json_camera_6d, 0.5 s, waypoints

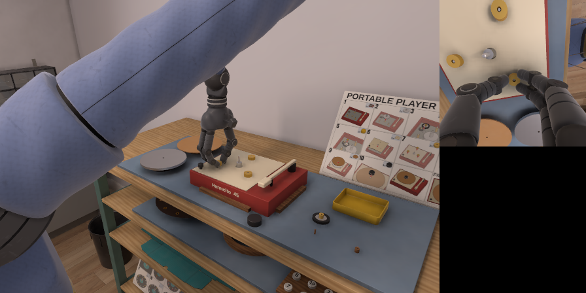R -4 40 990, 2 92 38, -82 23 -52, 14, tips 0 -19 176, 15 17 177, -15 17 177. Base. Camera 506, -3 -92 -39
{"arm": {"position": [-0.004, 0.040, 0.990], "rotation": [0.568, 0.304, -0.765, -0.823, 0.234, -0.518], "gripper": 0.014, "thumb": [0.000, -0.019, 0.176], "index": [0.015, 0.017, 0.177], "middle": [-0.015, 0.017, 0.177]}, "base": [0.000, 0.000, 0.000]}

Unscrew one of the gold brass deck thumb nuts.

{"arm": {"position": [-0.006, 0.040, 0.990], "rotation": [1.000, -0.024, -0.001, 0.008, 0.378, -0.926], "gripper": 0.000, "thumb": [0.000, -0.013, 0.173], "index": [0.015, 0.014, 0.176], "middle": [-0.015, 0.013, 0.176]}, "base": [0.000, 0.000, 0.000]}
